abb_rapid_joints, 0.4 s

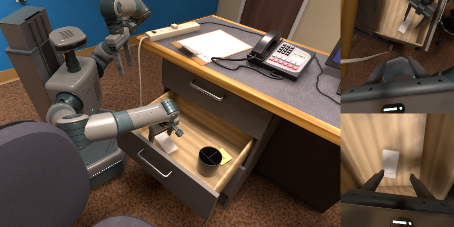R joints -44 138 48 99 138 -76 87, 550 -244 81, -15 25 -96, -76 -65 -5, 94. L joints 139 6 -73 90 131 -104 87, 359 -75 344, 15 -5 -99, -17 -99 2, 79. Torso joints 180. Camera 646 -923 908, -6 72 -69, 99 12 5
T_ROB_R: MoveAbsJ [-44.1,138.1,47.9,99.3,138.2,-76.2,86.7], vmax, fine, tool0;
T_ROB_R: g_MoveTo 94.0;
T_ROB_L: MoveAbsJ [138.6,6.3,-72.7,90.2,131.3,-104.2,87.1], vmax, fine, tool0;
T_ROB_L: g_MoveTo 79.2;
Set_torso [179.7];

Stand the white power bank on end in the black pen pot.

T_ROB_R: MoveAbsJ [-50.1,142.2,47.1,98.0,135.8,-70.4,87.3], vmax, fine, tool0;
T_ROB_L: MoveAbsJ [142.0,3.3,-73.2,79.4,128.1,-105.5,68.1], vmax, fine, tool0;
T_ROB_L: g_MoveTo 50.5;
Set_torso [178.4];
